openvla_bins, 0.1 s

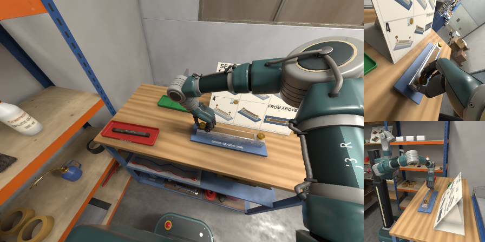R 97 16 567, 0 66 75, 99 9 -8, 26, tips 18 26 125, 22 67 126, 4 67 125, -13 62 121, -28 64 109. Base. Camera 519, 0 -66 -75

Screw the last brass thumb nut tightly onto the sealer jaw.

127 128 128 128 102 97 96 128 125 128 128 131 128 128 130 128 128 132 128 128 132 128 128 128 128
